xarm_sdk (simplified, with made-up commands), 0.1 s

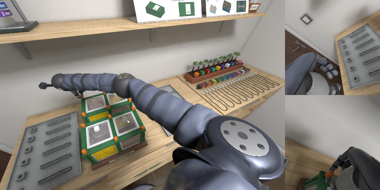R 744 -45 218, 2 -1 -100, 87 -49 3, 3, tips 15 35 124, 16 62 125, 6 45 63, -10 43 56, -22 42 51. L 420 370 351, 0 0 -100, -100 0 0, 18, tips 15 -30 124, 24 -63 125, 6 -64 126, -10 -40 66, -22 -39 59. Base. Head -38 44. Camera 115 -50 694, 57 -45 -69, -62 -78 0
right.set_servo_cartesian([744.2, -45.3, 218.2, 178.6, 0.0, 60.9])
right.set_gripper_position(29)
right.move_thumb(15.3, 35.2, 123.8)
right.move_index(15.8, 62.1, 124.6)
right.move_middle(6.2, 44.8, 62.6)
right.move_ring(-9.9, 42.9, 55.8)
right.move_little(-21.8, 41.5, 50.7)
left.set_servo_cartesian([420.1, 370.3, 350.8, -180.0, -0.2, -89.8])
left.set_gripper_position(160)
left.move_thumb(15.2, -30.5, 124.3)
left.move_index(23.8, -63.2, 125.3)
left.move_middle(6.4, -63.9, 125.7)
left.move_ring(-9.9, -40.2, 65.8)
left.move_little(-21.5, -39.5, 59.2)
base.move(0.0, 0.0, 0.0)
head.move(-38.5, 43.6)

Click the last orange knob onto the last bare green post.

right.set_servo_cartesian([743.7, -46.0, 210.8, 178.6, 0.0, 60.9])
right.set_gripper_position(0)
right.move_thumb(16.3, 45.1, 120.8)
right.move_index(17.4, 52.3, 121.6)
right.move_middle(6.1, 44.3, 62.8)
right.move_ring(-10.0, 43.1, 55.7)
right.move_little(-21.4, 41.5, 50.7)
left.set_servo_cartesian([420.0, 370.0, 350.9, -180.0, -0.1, -89.8])
left.move_thumb(15.2, -30.1, 124.3)
left.move_index(23.8, -63.3, 125.3)
left.move_middle(6.4, -64.7, 125.2)
left.move_ring(-10.0, -40.8, 65.0)
left.move_little(-21.3, -39.5, 58.9)
head.move(-38.4, 43.6)
